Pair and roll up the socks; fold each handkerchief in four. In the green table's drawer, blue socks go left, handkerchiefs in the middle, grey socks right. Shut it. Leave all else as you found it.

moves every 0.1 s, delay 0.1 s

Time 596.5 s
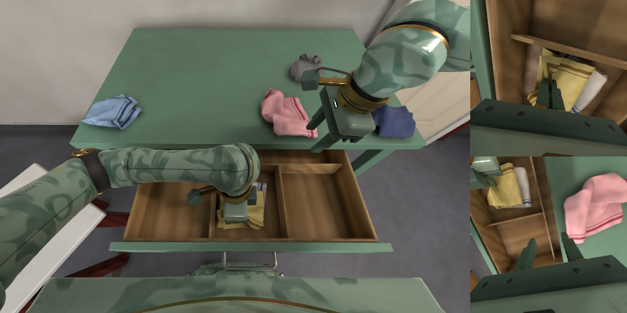C560 R544585311486598510500490599049e614507276 L501625276504599486501514599003e428584287 E500560

L500506498503500500500
L500504499503500500540
L500501498e501504496
L500499497500500500540
L500496497500500500510
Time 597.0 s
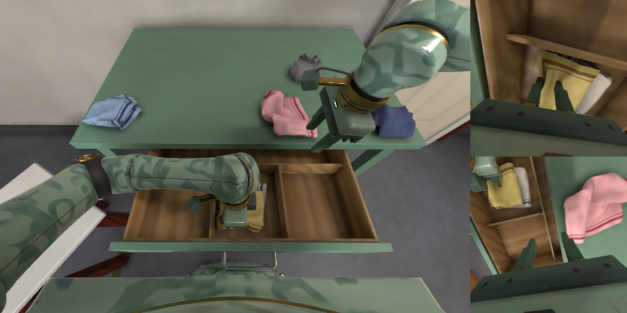C560 R544585311486598510500490599049e614508276 L501628275503599490501510599049e428586285 E500560

L500492498
L500486502499500500500
L500481506498500500500
L500478509498500500500
L500478511498500500500
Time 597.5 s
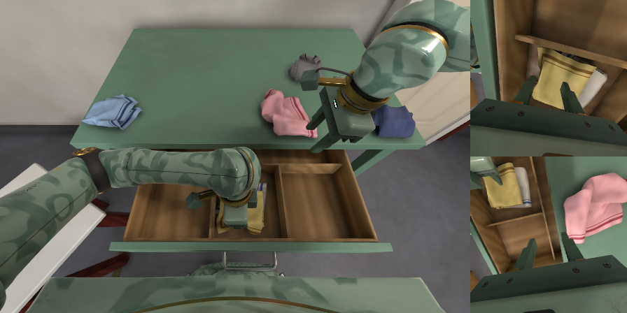C560 R544585311486598510500490599049e614508276 L501621276504599488501512599050e428580290 E500560

L500486507498500500500
L500495503
hold
hold
hold
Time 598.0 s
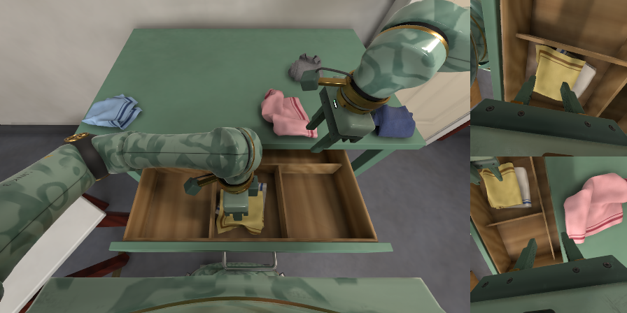C560 R544585311486598510500490599049e614508276 L501616279504599486501514599050e428577292 E500560

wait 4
L504509500501500501500
L507519501502500502500e510515492
L505522501e507518489
L502519502e501515489
L500514503
